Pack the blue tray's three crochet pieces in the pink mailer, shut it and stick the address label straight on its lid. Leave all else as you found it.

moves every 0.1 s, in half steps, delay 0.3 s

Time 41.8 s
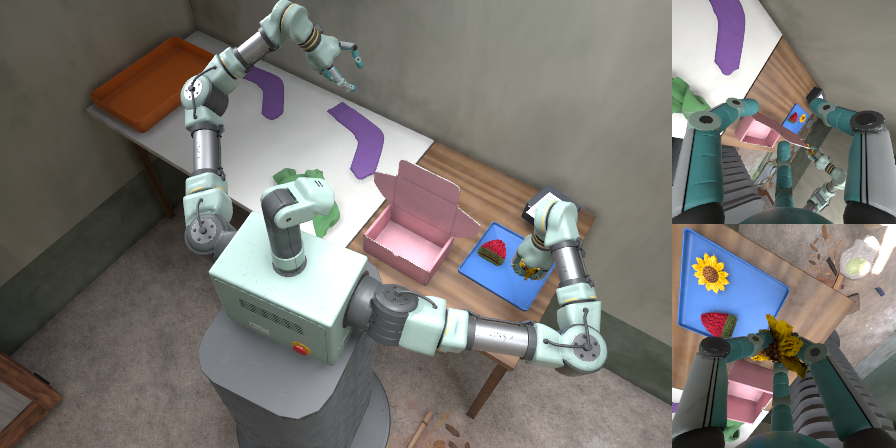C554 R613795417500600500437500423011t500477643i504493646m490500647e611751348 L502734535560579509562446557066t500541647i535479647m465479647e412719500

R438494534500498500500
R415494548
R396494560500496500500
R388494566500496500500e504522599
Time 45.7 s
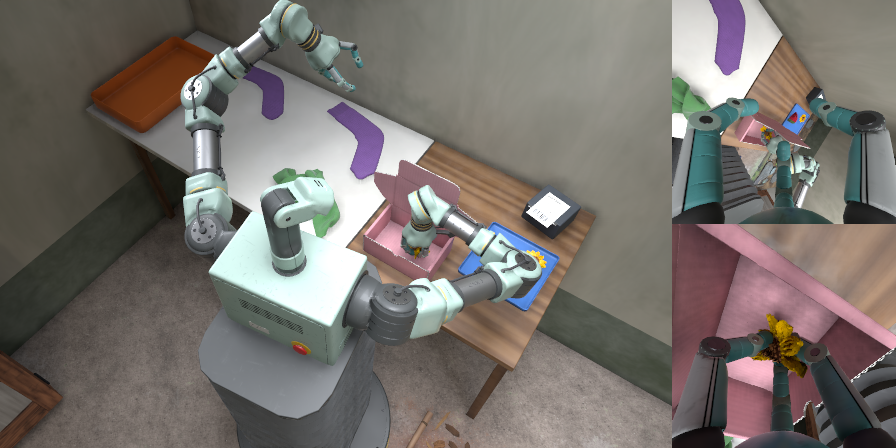C554 R549830454500600500442500419011t500477643i504493646m490500647e598774405 L502734535560579509562446557066t500541647i535479647m465479647e412719500

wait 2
Rt500518491i467491472m535485471
Rt500504498i490504491m513498489
Rt500488503i520521501m485514499
Rt500482503i529526501m474520499
Rt500481503i534526502m471519500
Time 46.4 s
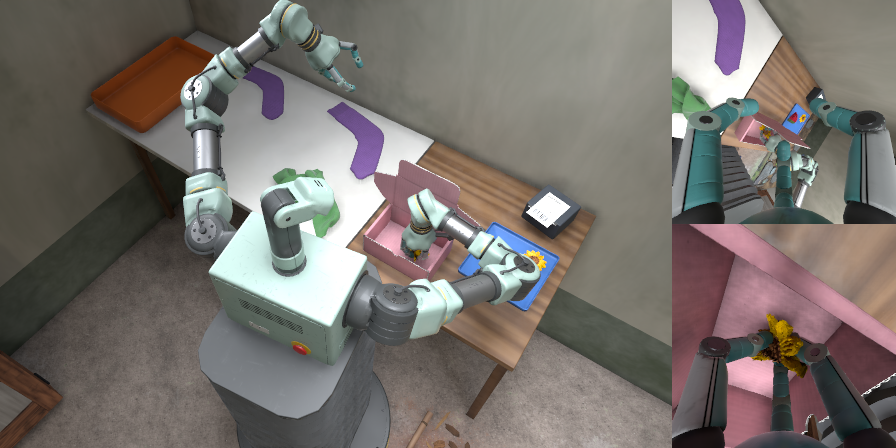C554 R549832454500600500442500419011t500477643i504493646m490500647e598776404 L502734535560579509562446557066t500541647i535479647m465479647e412719500

Rt500488501i521514500m477514499
Rt500497500i508505500m493504500
Rt500502499m501499500
R498492499t500503500i499499501
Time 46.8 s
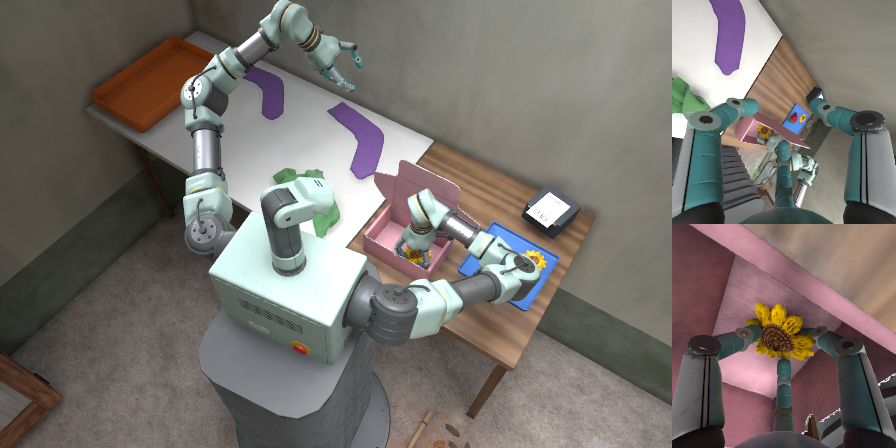C554 R549832454500600500442500419055t500461647i529516647m470517647e598776404 L502734535560579509562446557066t500541647i535479647m465479647e412719500

R497484501i499499500
R497476501i499499500
R499472502
R501466503
